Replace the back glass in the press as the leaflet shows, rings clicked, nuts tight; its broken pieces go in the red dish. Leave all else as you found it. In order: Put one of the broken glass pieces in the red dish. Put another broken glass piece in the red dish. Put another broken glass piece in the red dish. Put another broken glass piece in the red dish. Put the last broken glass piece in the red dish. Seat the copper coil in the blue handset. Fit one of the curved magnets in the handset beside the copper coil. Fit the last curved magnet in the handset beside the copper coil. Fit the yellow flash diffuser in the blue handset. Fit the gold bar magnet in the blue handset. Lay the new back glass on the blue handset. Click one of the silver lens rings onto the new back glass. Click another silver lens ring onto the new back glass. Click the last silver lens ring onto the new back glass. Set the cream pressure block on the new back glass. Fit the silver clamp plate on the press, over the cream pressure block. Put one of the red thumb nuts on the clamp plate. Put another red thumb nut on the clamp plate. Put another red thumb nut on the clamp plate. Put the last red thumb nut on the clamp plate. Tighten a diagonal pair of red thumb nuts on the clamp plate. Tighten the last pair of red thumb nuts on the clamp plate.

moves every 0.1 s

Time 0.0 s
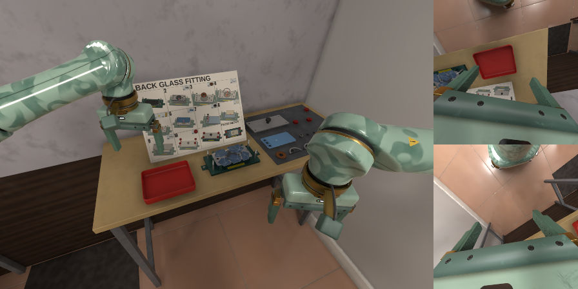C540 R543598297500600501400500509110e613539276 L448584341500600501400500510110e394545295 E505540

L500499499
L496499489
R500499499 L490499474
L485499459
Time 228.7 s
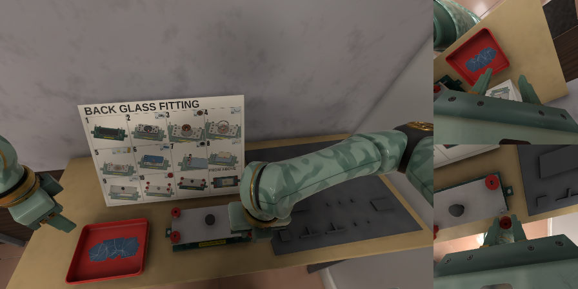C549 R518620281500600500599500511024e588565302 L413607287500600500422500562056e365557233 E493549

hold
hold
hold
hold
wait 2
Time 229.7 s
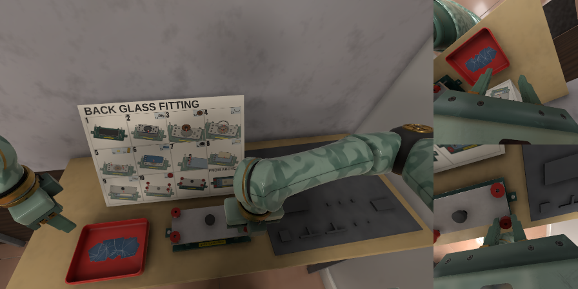C549 R517621285500600500599500512024e588566302 L413607287500600499422500562056e365557233 E493549

R500503500
R500504500
R500506500
R500508500
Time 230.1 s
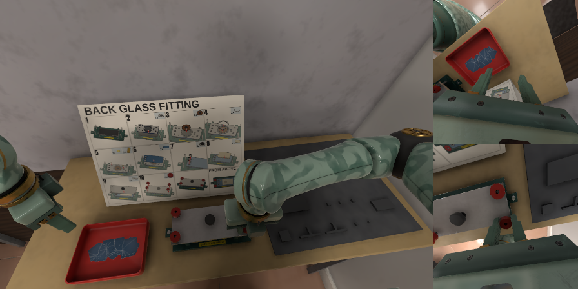C549 R517624285500600500599500512024e589567301 L413607287500600500422500562056e365557233 E493549

R501506499
hold
R500501499
hold
hold
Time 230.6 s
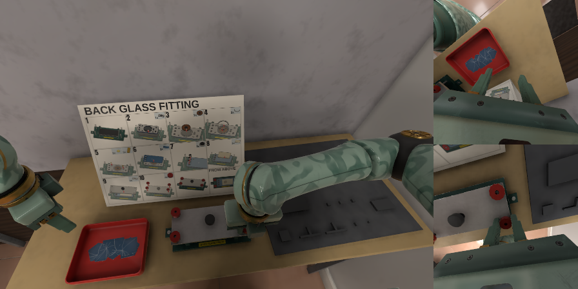C549 R517624285500600500599500512024e589568300 L413607287500600500422500562056e365557233 E493549

R500501499500500500510 L516499502500498500497
R500501499500500500509 L534500505500495500500
R500498499 L548500508500489500492
R500494499500496500500 L557499510500483500500
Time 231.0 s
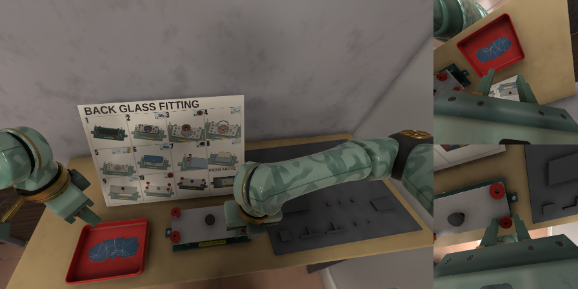C549 R517624285500600500599500513033e589568301 L429607290500600500414500552047e370563245 E493549

R500495499500477500500 L562499511500480500492
R500498500499456500500 L563499510500478500500
R500500500499448501500 L562500510500477500493e543505552
R500500500500446501500 L560502510500478500500e546505546
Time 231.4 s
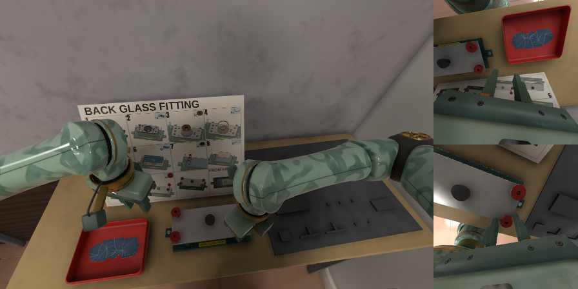C549 R517623285500600500578500563033e589569300 L453607294499600500403499525032e387567271 E493549

R501500499500446501500 L551508508500482499500e541507533
R500499499499446500500 L541514506501486499500e534511520
R500499499500446500500 L526519503501490499500
R500500499500447501500 L512520501500494499500
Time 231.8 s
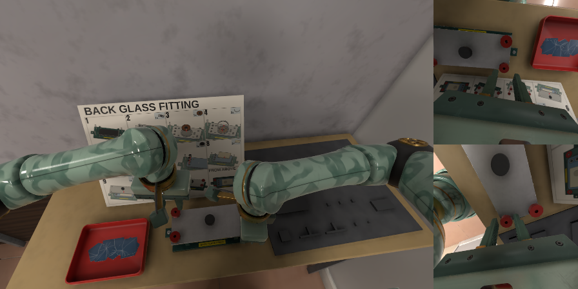C549 R517623285500600500495500600033e589572299 L472614297499600500400499502032e402570281 E493549

R500500500500446501500 L505513500500497499500
R500500500499450500500e500509495
R500500500500469500500
R500500499500490500500
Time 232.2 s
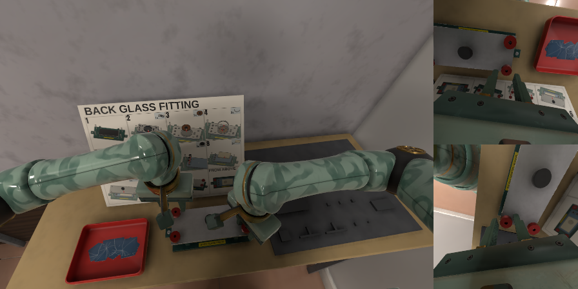C549 R517623285500600500441500581033e589575297 L473616297499600500400499500032e403573281 E493549

R500499499500499500500
hold
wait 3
L500506498
R500500500500500500497 L499513496
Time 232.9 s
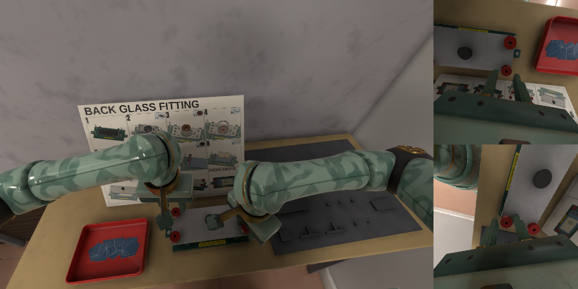C549 R517623285500600500441500581033e589575297 L473617297500600500400500500032e403574280 E493549

R500500501500500500497 L499514497500499499500
R501500501 L500511499500499499468
R501499500500500500470 L500506500
hold
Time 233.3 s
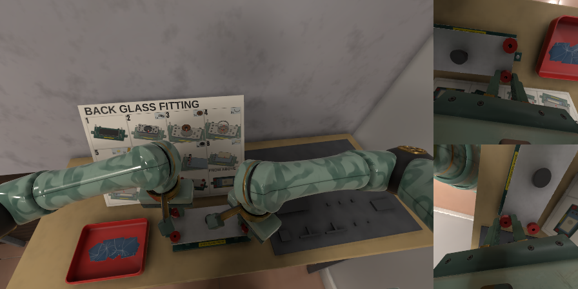C549 R517623285500600500441500581023e589575297 L473622296500600500400500500023e403577278 E493549

hold
R500499499500504500500 L500502500500504500500
R500499499500525500500 L500502500500525500500e503509496
R501499500500547500500 L500502500501547500500
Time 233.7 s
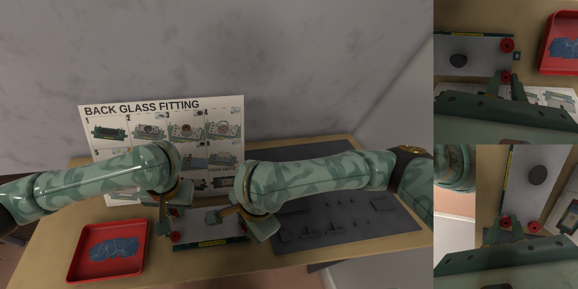C549 R517623285500600500455500589023e589574297 L473622296500600500401500516022e404578277 E493549

R501500500500556499500 L500502500501556499500e504513493
R501500500501558499500 L500502500500558499500
R501499500501559499500e499493504 L500502500500559500500e505514492
R501499500500558499500 L500502500501559499500
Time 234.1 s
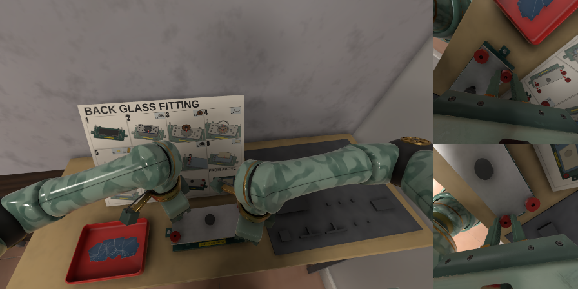C549 R517623285499600500541500591023e589571299 L473622296500600500450500586022e405583275 E493549

R501499500500557499500 L500502500501558499500e505515491
R501499500500559499500 L500502500501559500500
R501499500500558499500e499493504 L500502500501559500500e502506496
R501499500500558499500 L500502500500558499500e500502497
